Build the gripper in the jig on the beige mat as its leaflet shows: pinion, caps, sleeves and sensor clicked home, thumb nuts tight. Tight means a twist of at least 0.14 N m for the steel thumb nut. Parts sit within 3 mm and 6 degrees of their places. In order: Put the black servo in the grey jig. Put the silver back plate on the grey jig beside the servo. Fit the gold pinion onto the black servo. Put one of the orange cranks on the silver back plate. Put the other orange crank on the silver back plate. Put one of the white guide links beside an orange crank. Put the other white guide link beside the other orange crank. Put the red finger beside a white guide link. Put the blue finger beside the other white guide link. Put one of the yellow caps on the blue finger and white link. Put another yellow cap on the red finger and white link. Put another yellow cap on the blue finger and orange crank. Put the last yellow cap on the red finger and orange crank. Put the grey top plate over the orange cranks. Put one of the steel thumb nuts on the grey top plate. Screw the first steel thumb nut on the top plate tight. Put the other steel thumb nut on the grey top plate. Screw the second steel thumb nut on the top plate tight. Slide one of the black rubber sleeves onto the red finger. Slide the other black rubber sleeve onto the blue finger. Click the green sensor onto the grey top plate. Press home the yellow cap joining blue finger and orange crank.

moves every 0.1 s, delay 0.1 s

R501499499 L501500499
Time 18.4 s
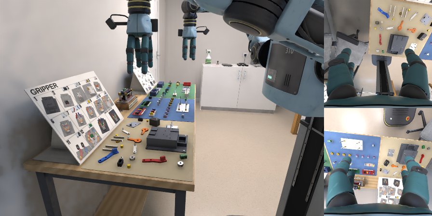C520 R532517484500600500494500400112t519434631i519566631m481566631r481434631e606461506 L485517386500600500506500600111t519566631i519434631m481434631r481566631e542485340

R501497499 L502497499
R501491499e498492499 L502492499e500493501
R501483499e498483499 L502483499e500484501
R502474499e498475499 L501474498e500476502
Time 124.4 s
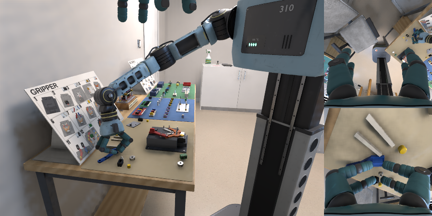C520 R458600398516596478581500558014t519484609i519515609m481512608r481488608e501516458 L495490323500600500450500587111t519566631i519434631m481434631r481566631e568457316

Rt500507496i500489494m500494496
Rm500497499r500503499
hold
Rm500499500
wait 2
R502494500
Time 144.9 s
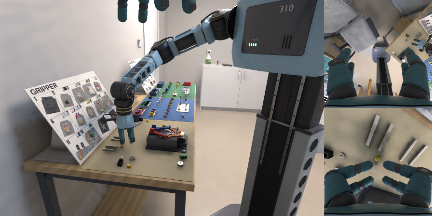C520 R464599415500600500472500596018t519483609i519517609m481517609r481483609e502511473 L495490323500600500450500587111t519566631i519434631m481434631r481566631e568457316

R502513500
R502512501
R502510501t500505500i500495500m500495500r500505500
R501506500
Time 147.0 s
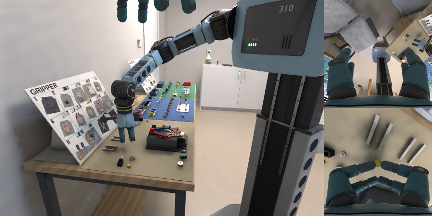C520 R465593415500600500473500596008t519488609i519512609m481507608r481493608e502509476 L495490323500600500450500587111t519566631i519434631m481434631r481566631e568457316

R549464501500522500500
R563480502500530499500
R572493502500534499500r500501499
R573499502500534498500i500496498m500498499r500502499
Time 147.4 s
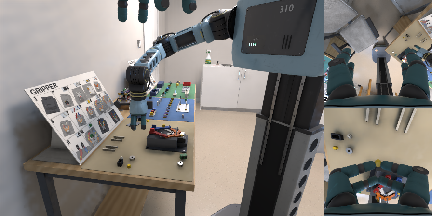C520 R483583415499600500503500600008t519489609i519512609m481507608r481493608e505505486 L495490323500600500450500587111t519566631i519434631m481434631r481566631e568457316

R565502501500529499500
R553505500500523499500
R535509500500514499500
R519512500
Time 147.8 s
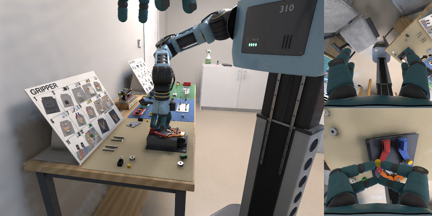C520 R502585416499600500532501595008t519488609i519512609m481507608r481493608e507508489 L495490323500600500450500587111t519566631i519434631m481434631r481566631e568457316

R508510500500502499500i500497498m500499499r500501499
hold
hold
R501499500
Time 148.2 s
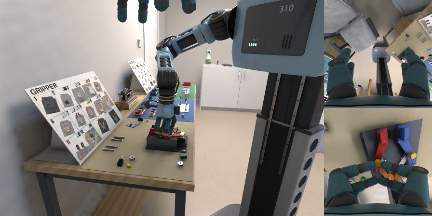C520 R504587416500600500534500594008t519488609i519512609m481507608r481493608e508509489 L495490323500600500450500587111t519566631i519434631m481434631r481566631e568457316

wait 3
R501500500502500499500
R501500500504500499500
R501501500505500498500
R501501500505500498500
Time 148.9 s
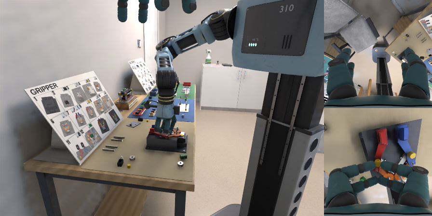C520 R504587416501600502534498594008t519488609i519512609m481507608r481493608e507509488 L495490323500600500450500587111t519566631i519434631m481434631r481566631e568457316

R501502500
R502502500
R501503500
R502503500
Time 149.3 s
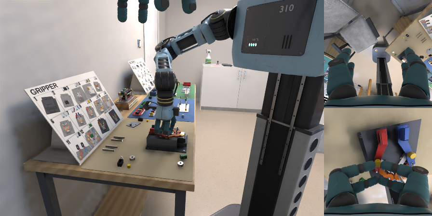C520 R504588416503600506534494594008t519488609i519512609m481507608r481493608e507510486 L495490323500600500450500587111t519566631i519434631m481434631r481566631e568457316

R501502500
hold
hold
hold
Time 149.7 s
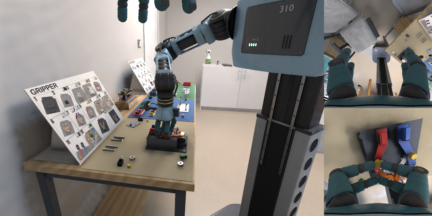C520 R504589416503600506534494594008t519488609i519512609m481507608r481493608e507510485 L495490323500600500450500587111t519566631i519434631m481434631r481566631e568457316

R501500500
R501501500
R501503500t500501500
R501504500
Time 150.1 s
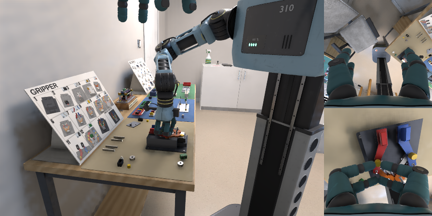C520 R504590416503600506534494594008t519488609i519512609m481507608r481493608e507511485 L495490323500600500450500587111t519566631i519434631m481434631r481566631e568457316

hold
hold
R501498500
R501496500
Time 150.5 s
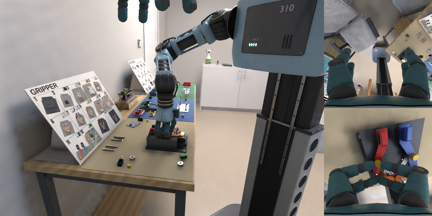C520 R504590416503600506534494594008t519488609i519512609m481507608r481493608e507511485 L495490323500600500450500587111t519566631i519434631m481434631r481566631e568457316

hold
R501497500
hold
hold
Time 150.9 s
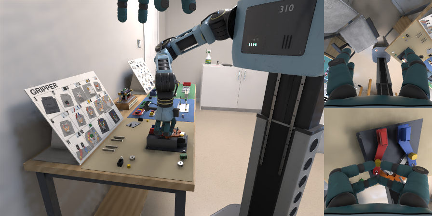C520 R504589416503600506534494594008t519488609i519512609m481507608r481493608e507511485 L495490323500600500450500587111t519566631i519434631m481434631r481566631e568457316

hold
hold
hold
R501500500498500502500
R502501499496500503500i500498499
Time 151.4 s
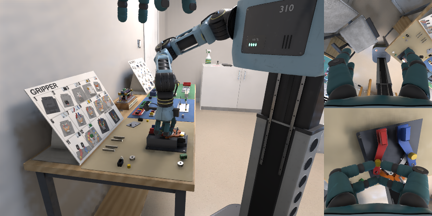C520 R504589416503600506534494594008t519488609i519512609m481507608r481493608e507510485 L495490323500600500450500587111t519566631i519434631m481434631r481566631e568457316

Rt500501500i500499500m500499500r500501500
R502500500t500499500i500501500m500501500r500499500
R501499500t500496500i500503500m500504500r500496500
Rt500494500i500505500m500506500r500494500
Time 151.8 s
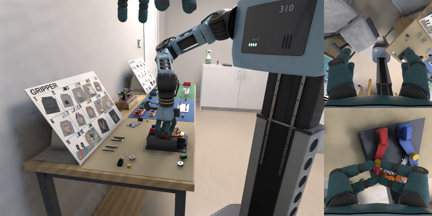C520 R504590416500600502534498594010t519487610i519513610m481507609r481493609e507510487 L495490323500600500450500587111t519566631i519434631m481434631r481566631e568457316

hold
Rt500499499i500502499m500506500r500494500
hold
R501499500i500499500
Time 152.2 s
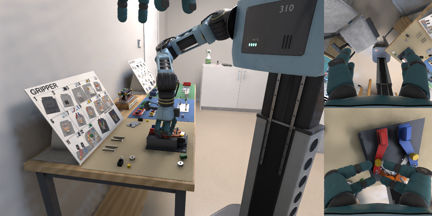C520 R504589416500600502534498594019t519482610i519517609m481513608r481487608e507510487 L495490323500600500450500587111t519566631i519434631m481434631r481566631e568457316

R501495500t500501500
R501490501t500500501i500500501m500502500r500498500
R499483508499502500500
R495480519499504500500i500501500m500501501r500499501
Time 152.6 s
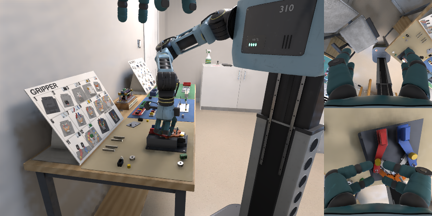C520 R504588416500600502534498594017t519484609i519516609m481516608r481484608e507510487 L495490323500600500450500587111t519566631i519434631m481434631r481566631e568457316

R488484536500508500500
R483491551500511500500t500500499
R479497561500517500500
R478499566500521500500
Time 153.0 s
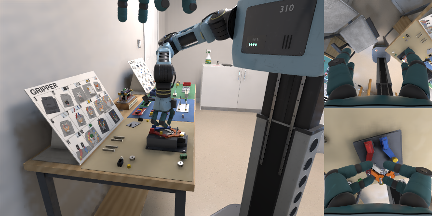C520 R500583426500600501541499591018t519483610i519517609m481517609r481483609e511503497 L495490323500600500450500587111t519566631i519434631m481434631r481566631e568457316

R478499568500524500500
R478499568500525500500
R478499568500523501500
R477501567500521501500
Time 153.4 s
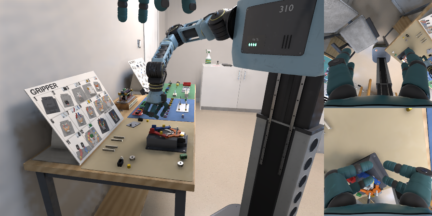C520 R491583451501600500566499575018t519483609i519517609m481517609r481483609e523488511 L495490323500600500450500587111t519566631i519434631m481434631r481566631e568457316

R479509562500517501500
R482519554500513500500
R488530537500508500500
R494535520
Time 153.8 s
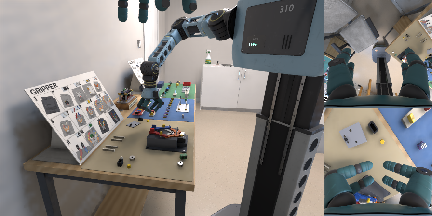C520 R485586470500600500578500562018t519483609i519517609m481517609r481483609e527483514 L495490323500600500450500587111t519566631i519434631m481434631r481566631e568457316

R499531506
R501522500
R502512499
hold
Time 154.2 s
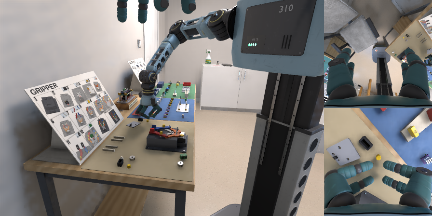C520 R483597475501600500581499559018t519483609i519517609m481517609r481483609e524489512 L495490323500600500450500587111t519566631i519434631m481434631r481566631e568457316

hold
hold
hold
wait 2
R502502500
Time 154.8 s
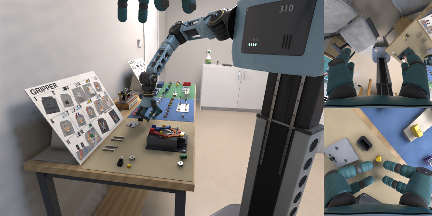C520 R483598475500600500580500559018t519483609i519517609m481517609r481483609e524489511 L495490323500600500450500587111t519566631i519434631m481434631r481566631e568457316

R502505500
R502509500
R501512500
R501512500
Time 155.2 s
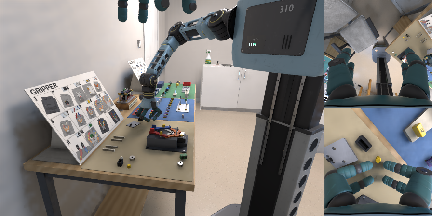C520 R483600475500600500580500559018t519483609i519517609m481517609r481483609e523490511 L495490323500600500450500587111t519566631i519434631m481434631r481566631e568457316

R501509500t500505501i500495500m500495500r500505500
R501506500
Rt500505500i500495500m500495500r500505500
Rt500505500i500495500m500495500r500505500
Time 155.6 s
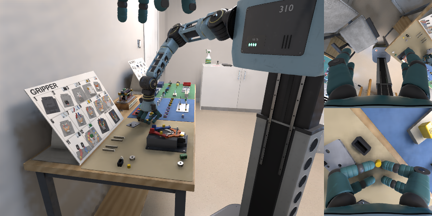C520 R483603475500600500580500559010t519488609i519513609m481513609r481487609e522492510 L495490323500600500450500587111t519566631i519434631m481434631r481566631e568457316

Rt500500499i500500499m500495500r500505500
Rm500495500r500505500
Ri500500499m500495500r500505500
Rt500502499i500498499m500499499r500501499
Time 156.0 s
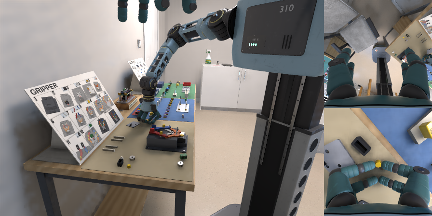C520 R483604475500600500580500559010t519487609i519514609m481507609r481493609e522492510 L495490323500600500450500587111t519566631i519434631m481434631r481566631e568457316

Rt500503499i500496498m500498498r500502498
hold
Ri500496498
hold
